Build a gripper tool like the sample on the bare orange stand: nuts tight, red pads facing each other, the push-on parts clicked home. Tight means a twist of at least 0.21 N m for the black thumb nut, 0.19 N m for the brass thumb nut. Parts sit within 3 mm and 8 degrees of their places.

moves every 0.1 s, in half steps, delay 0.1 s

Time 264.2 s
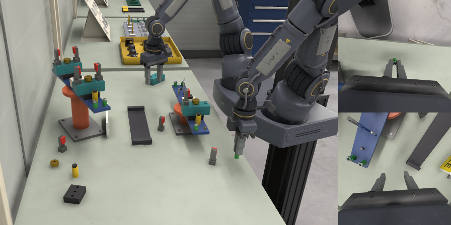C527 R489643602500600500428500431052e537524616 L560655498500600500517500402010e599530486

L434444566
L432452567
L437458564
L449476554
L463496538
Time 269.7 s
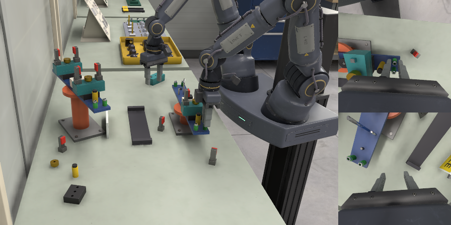C527 R489643602500600500428500431052e537524616 L537645520500600500515500401019e584531492

L507468483500542500500
L509478474500556500500
L511488471500560500500
L509492470500562500517
L512494467500564500500
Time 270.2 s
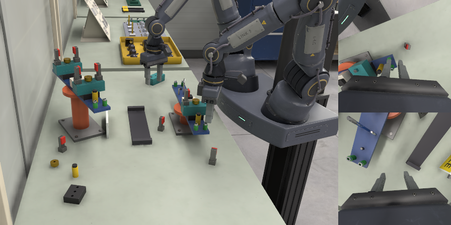C527 R489643602500600500428500431052e537524616 L539638514500600500469500405019e593530488

L513496465500562500500
L513500465500562500500
L510506468500564500500
L509514470500564500500
L509518477500564500500
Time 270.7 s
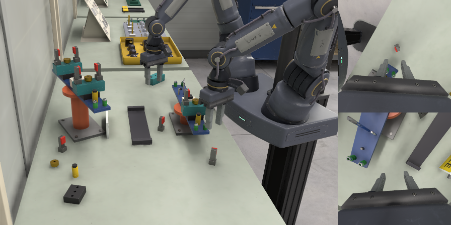C527 R489643602500600500428500431052e537524616 L541639505500600500421500439036e599531484

L507520483499564502500
L505522486499564502500e494520474
L504526491500562500500
L505530493500562500500
L503530495500558500500
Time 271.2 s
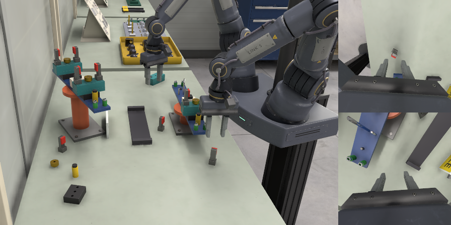C527 R489643602500600500428500431052e537524616 L543646501500600501400500494036e598536477

L502528497499552502500
L503526500499540502500
L502522501500526500500
L502516501500512500500
L502508501
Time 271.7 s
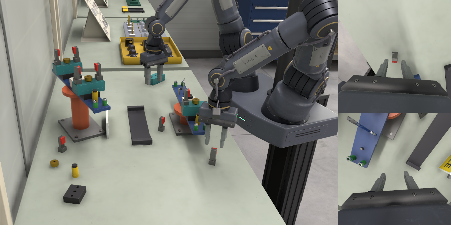C527 R489643602500600500428500431052e537524616 L543653500500600500405500531036e594541472

L502504501
hold
hold
L502500501
L503516500
L503534500
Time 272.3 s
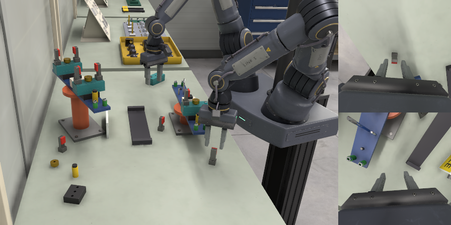C527 R489643602500600500428500431052e537524616 L543654500500600500405500531036e593542472

L503542500500498500500
L503542500
L502534501500498500500
L502526501
L502512501
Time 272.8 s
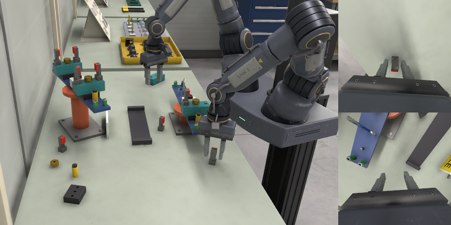C527 R489643602500600500428500431052e537524616 L543665500501600500405500530036e586548469

hold
hold
L503498500499500502464
hold
hold
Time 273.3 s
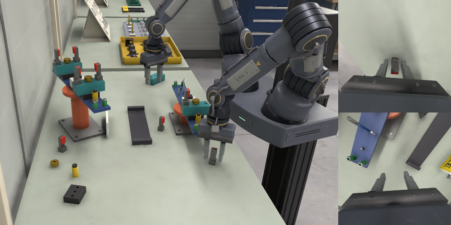C527 R489643602500600500428500431052e537524616 L543666500500600500405500530036e585548469

hold
hold
hold
hold
hold
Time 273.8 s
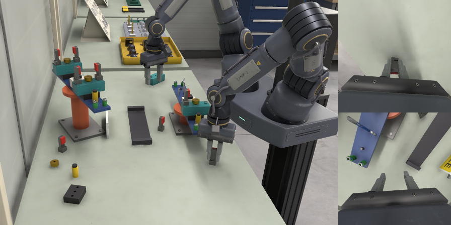C527 R489643602500600500428500431052e537524616 L543666500500600500405500530017e585548469

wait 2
L502478501500488500500
L500454503500474500500
L501440506500460500500e534466517
L500436510500446500500e535464523
L500436517501440498500
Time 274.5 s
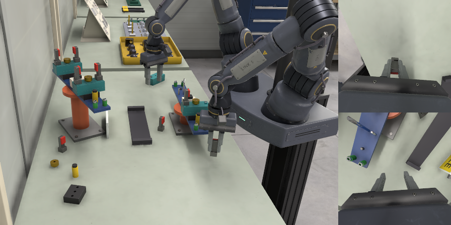C527 R489643602500600500428500431052e537524616 L543656500500600500400500507017e590543472

L498438523501438498500
L498442530500440500500
L498444538500438500500
L497450545500438500500
L496454554500438500500
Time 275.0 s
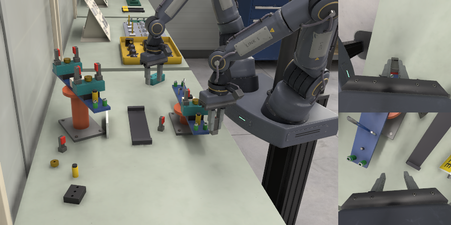C527 R489643602500600500428500431052e537524616 L542641508500600500413500450017e597533482

L495458563500436500500
L496464568500436500500
L494468570502438501500
L494470570502436501500
L495472565502436501500
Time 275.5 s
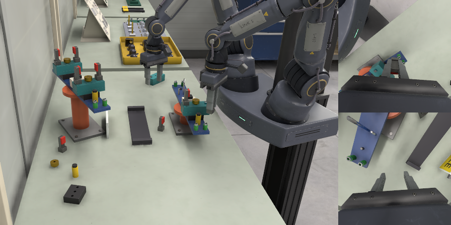C527 R489643602500600500428500431052e537524616 L540630525500600500456500410017e596528491

L495478558501438498500
L497482549501442498500
L498488540500448500500
L498496538500460503500
L498504533502472501500
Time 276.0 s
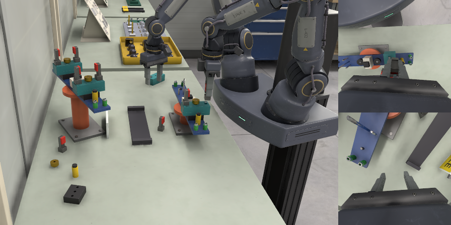C527 R489643602500600500428500431052e537524616 L539626539500600500508500400017e592526498

L500510520500486500500
L501514506500496500500
L503512500
L501506498
L503502500
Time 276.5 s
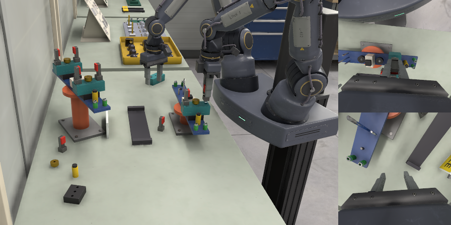C527 R489643602500600500428500431052e537524616 L538629543500600500517500401017e588526501

hold
hold
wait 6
L501504498e492506494
L501508498
L503510500
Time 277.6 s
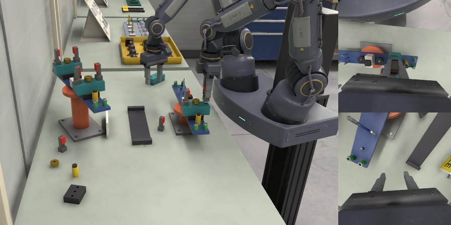C527 R489643602500600500428500431052e537524616 L538629543500600500517500401017e587526500

L502508501
L502504501
hold
hold
L502508501
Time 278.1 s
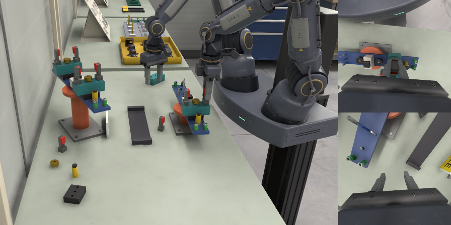C527 R489643602500600500428500431052e537524616 L538631543500600500517500401017e585527500

L502516501
L503516500
L502518501
L502520501
L502518501
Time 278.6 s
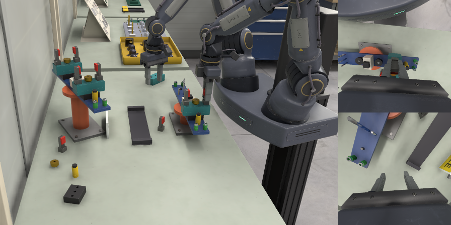C527 R489643602500600500428500431052e537524616 L538632543500600500517500401017e585527500

L503508500
L503496500
L503494500
hold
hold
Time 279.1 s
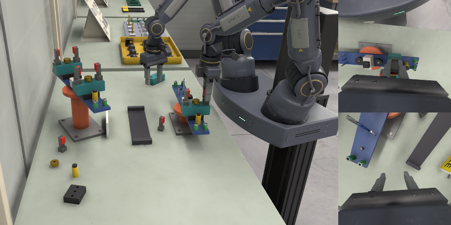C527 R489643602500600500428500431052e537525616 L538632543499600500517500401017e585527500

L502494501
hold
hold
L503498500500500500500
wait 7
L503498500500500500510
L503498500500500500509
hold
hold
hold
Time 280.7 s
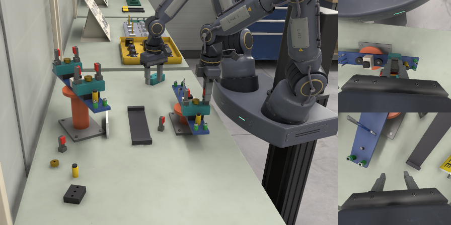C527 R489643602500600500428500431052e537524616 L538632543499600500517500401023e585527500

hold
R497498500500502500510 L502492501
R477498501500510500500 L502466501
R454500502500520500500 L501436498
R433500504500530500500 L501414488
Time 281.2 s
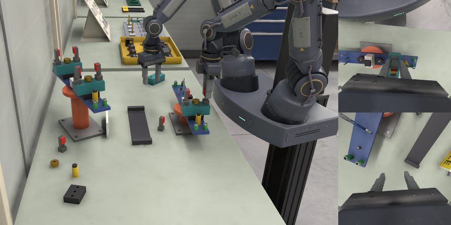C527 R486643603500600500424500435061e536525616 L538627543499600500517500401026e587526500

R423498504500534500500 L504416471
R419498504500534500500 L506450440501498498500
R419498504499534502500 L506492413500498497540
R416500504500536503500 L505524400498500499540
R420500505502536501500 L507540404500500500540
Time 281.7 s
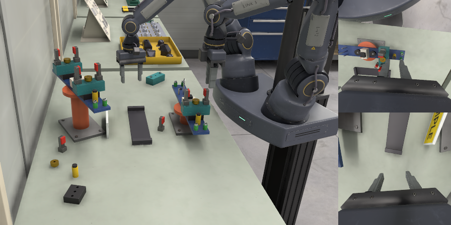C527 R464643603501600500408500462062e524533609 L539615528500600500518500402026e602524497

R425498505500534500500 L507548407500500500540
R434498502499528502500 L505550410499500502540
R449498503499522502500 L505554410497498500528
R464498502499516502500 L507558414
R482498502 L506562426500500500500
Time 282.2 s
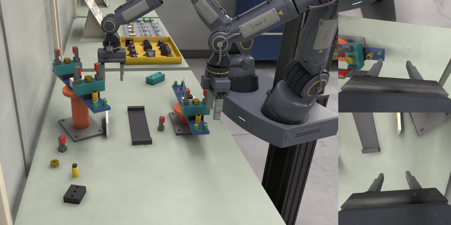C527 R446643604501600499401501488062e513543604 L540629503500600500518500402073e604525492

R497498500502502501500 L503560444
L504552463
L503538482
L503520495
hold
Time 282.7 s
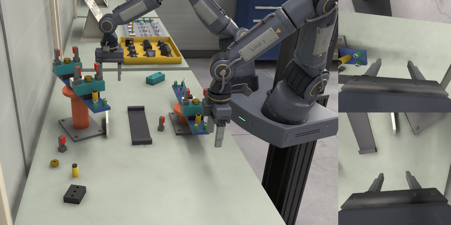C527 R444643604500600500400500490062e512545603 L540643491500600501518501402074e598530486

hold
hold
B500500499
B501503493
B502508483
B503514472
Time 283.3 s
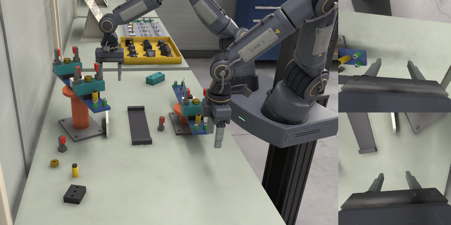C527 R445643605500600500400500491062e512545603 L540643492500600500517500402074e596530485

B504519461
B505524450
B506527441
B507530435
B508534428
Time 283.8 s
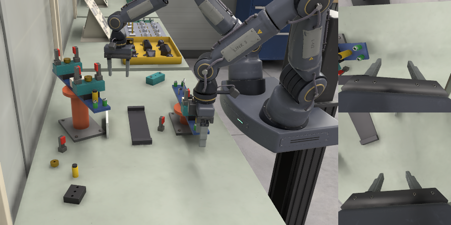C527 R453643620500600500400500507062e519545607 L529643493500600500502500400074e584530477

B509536425
B509536424
B510537421
B510536422
B509533427
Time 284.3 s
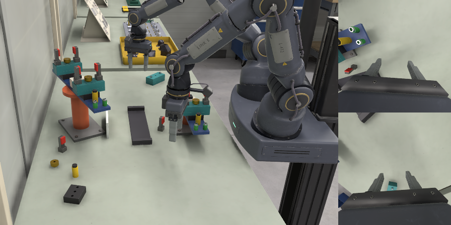C527 R473643642500600500406500535062e533545611 L509643499500600500473500404074e557530468

B508532430
B507530436
B506526445
B505522454
B504517464
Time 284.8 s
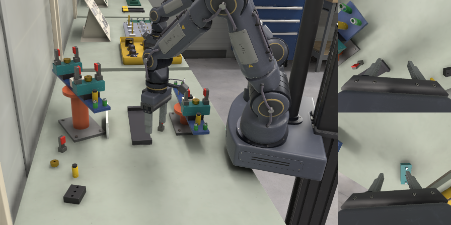C527 R494643656500600500418500557062e545545612 L494643508500600500450500413074e534530467

B502512475
B501506487
hold
hold
hold
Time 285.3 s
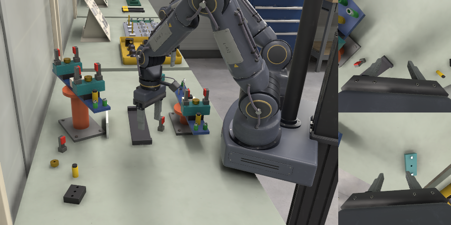C527 R502643660500600500423500564062e549545611 L490643512500600500443500418074e526530468

hold
R484512516500498500500 L483502476500496500500
R464526533500496500500 L462506451500490500500
R453538545500494500500 L447510433500486500500
R452544547 L440512423500486500500
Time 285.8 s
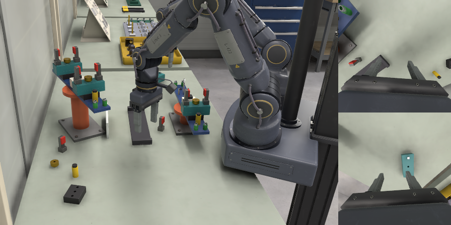C527 R498646664500600500422500562062e546550614 L486644507500600500446500416074e525531467

R466546534502496501500 L436512415500484500500
R479542519 L434512414499482502500
R493524507500498503500 L436510415499484502500
R500512503 L436510415499484502500
R501504498 L436512418499484502500
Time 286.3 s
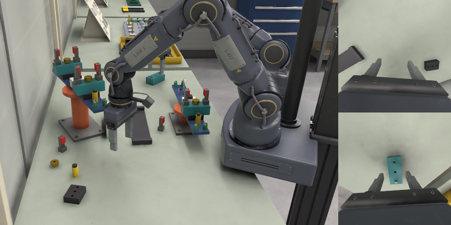C527 R490657671500600500420500560062e539564621 L468647485500600500459500409074e521536460

L436514418500482500500
R501498498 L436518418500480500500
L438522419499478502500
L442530427499480502500
L449538434499486502500e462558478
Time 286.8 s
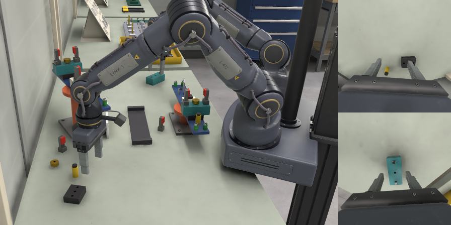C527 R489657671500600500420500559062e539564621 L451652463501600500476500403074e513546455

L465542456499490502500
L485540477499492502500
L494528491
L500512497
L502502501
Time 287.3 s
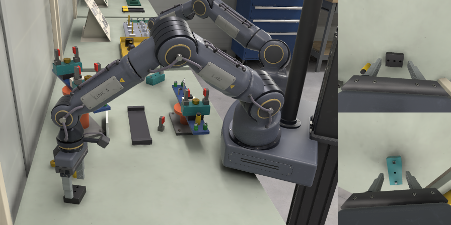C527 R489657671500600500420500559062e539564621 L442663452500600500486500401074e505557451

hold
hold
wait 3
R503500502 L502498501
hold
hold
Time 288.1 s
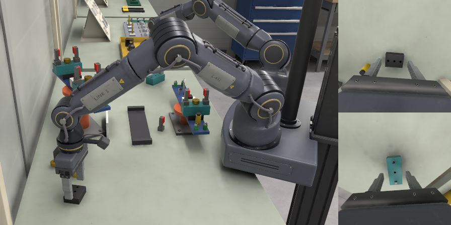C527 R490658672500600500420500560062e539565621 L442663452500600500486500401074e505557451

hold
L502514501
R503498500 L500528503
L500530500
L500520500
L502508501
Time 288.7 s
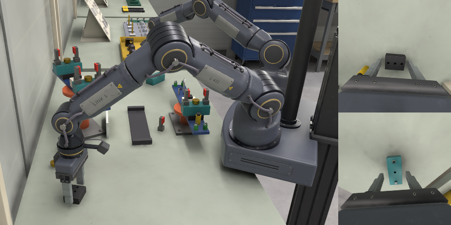C527 R490658672500600500420500559062e539565621 L442668452500600500486500401074e503560451

hold
hold
L503498500502500501460
L503498500502500501460
L503498500500500500460
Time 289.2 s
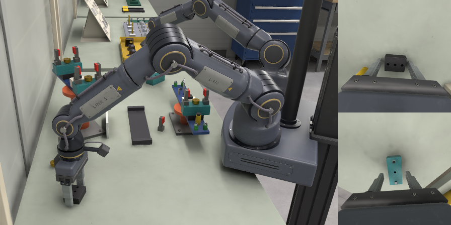C527 R490658672500600500420500559062e539564621 L442669452500600500486500401074e503561451

L502498501500500500460
L502498501500500500460
L502500501500500500490
L503500500500500500490
L503500500500500500490
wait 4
L507470507500504500500
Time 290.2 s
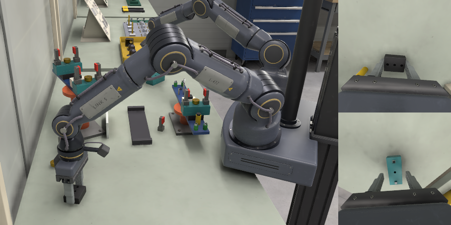C527 R490658672500600500420500559062e539565621 L442669452500600500486500401056e503561451

L513440519500508500500
L525426545499512502500
L540430568500516500500
L548442581500520500500
L552454586500526500500
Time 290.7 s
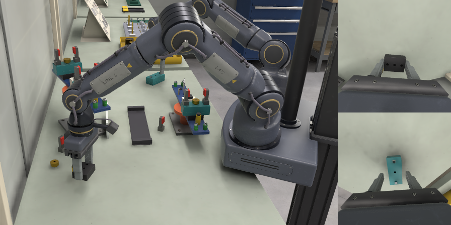C527 R490658672500600500420500560062e539564621 L448654464499600500475500403056e510549454

L554462590501530498500
L556466594501532498500
L557470595500530500500
L556472594500526500500
L556474597501526498500e512482521
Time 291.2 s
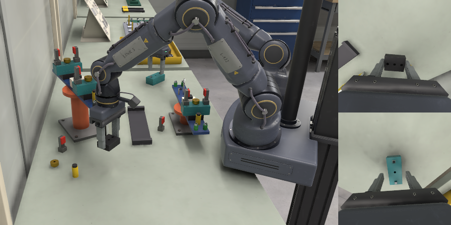C527 R490658672500600500420500560062e539565621 L462645489499600500450500414056e518538461

L557476592501524498500e508486520
L557478595500524500500e506488526
L559478596500524500500
L557478595500522500500
L557478595500522500500
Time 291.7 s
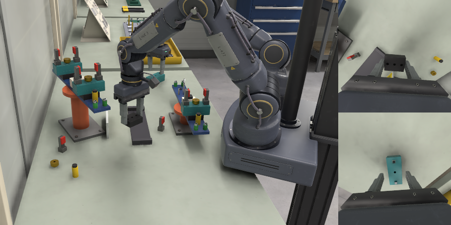C527 R490658672500600500420500559062e539565621 L477639515500600500431500427056e521534468

L555480591501522498500
L557480595501522498500
L556478594500522500500
L556478594500522500500
L556478594503522500500
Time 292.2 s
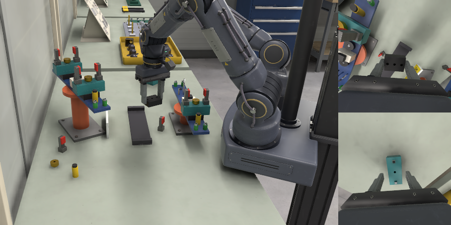C527 R490658672500600500420500559062e539565621 L492634541500600499418499443056e520532480

L557480595503522500500
L557480592500522500500
L556478594500522500500
L555478591502522501500e491516565
L557480592502524501500e494520570
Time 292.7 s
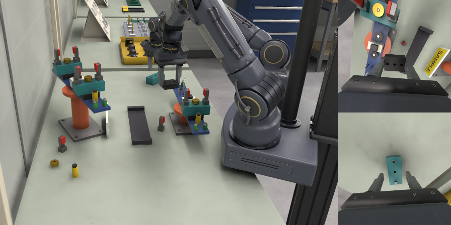C527 R490658672500600500420500560062e539564621 L507629567500600500408500462056e518534496

L553484587500526500500
L551488583501526498500
L540500565503518500500
L529510545502512501500
L515514520
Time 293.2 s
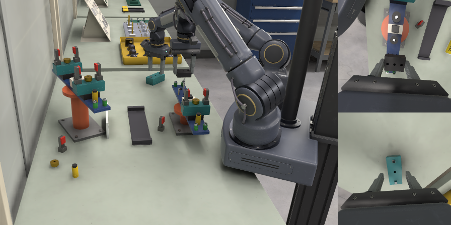C527 R490658672500600500420500559062e539564621 L519627589500600500402500481056e519539514

L504514505
L500510497
L501506496
L502502497
hold
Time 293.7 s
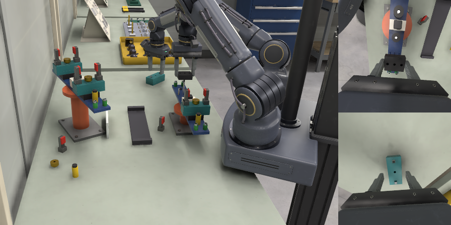C527 R490658672500600500420500559062e539564621 L520630591500600500402500483056e519541518

hold
hold
hold
L501498496
hold
L501498496
L501498496
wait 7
L502500497
L501502496
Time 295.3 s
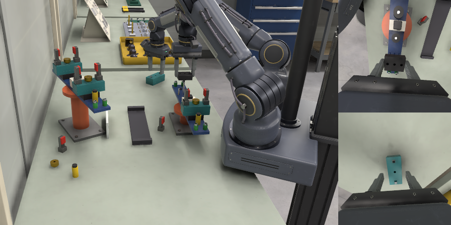C527 R490658672500600500420500559062e539564621 L520630590500600500402500483056e519541518

L501506496
L501506498
L501504498
hold
hold
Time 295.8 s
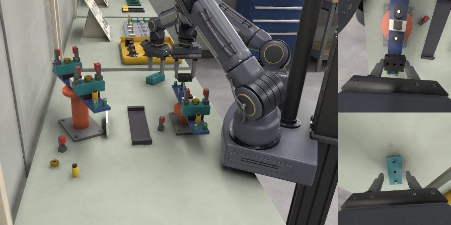C527 R490658672500600500420500559062e539564621 L520632590500600500402500483056e518542518

hold
L501508496
L502518497
L501526498
L501528498
L501526496
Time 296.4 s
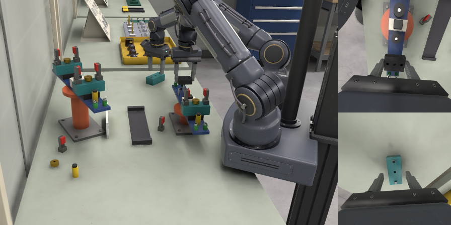C527 R490658672500600500420500559062e539564621 L520636590500600500402500483056e518543520

L502520497
L501516498
L501516498
L500518497
L500520497
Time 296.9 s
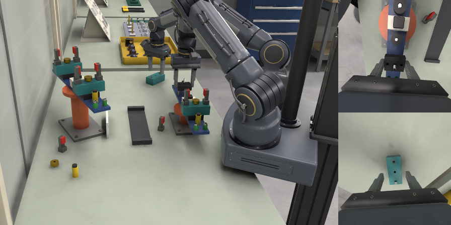C527 R490658672500600500420500559062e539564621 L520642590500600500402500483056e517545522

L502520497
L502520497
L501516498
L501510498
hold
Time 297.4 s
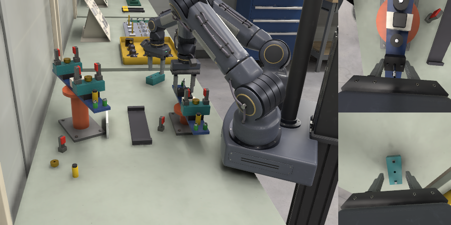C527 R490658672500600500420500559062e539564621 L520648590500600500402500483056e516547524

hold
L501498498
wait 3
L501498498500500500510
L501498498500500500508
hold
hold
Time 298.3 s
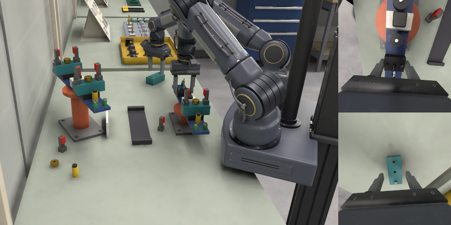C527 R490658672500600500420500559062e539564621 L520648590500600500401500483058e516547524

R501504498 L501488496
R501518498 L501462496500498500500
R501532498 L496434492500494500500
R502536497 L487412484500490500500
R501534498 L475406470500488500500
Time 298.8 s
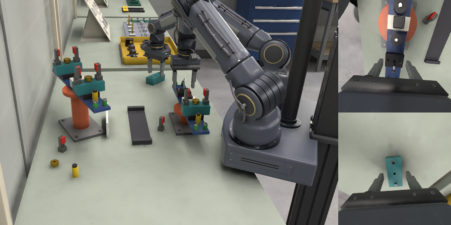C527 R490662672500600500420500559062e538567622 L520640590500600500402500481064e517544521

R501526498 L460412457500486500500
R501518498500500500460 L448420446500484500480
R501506496500500500460 L439436437500484500500
R502500497500500500460 L434448431500482500500
L429458427500480500500
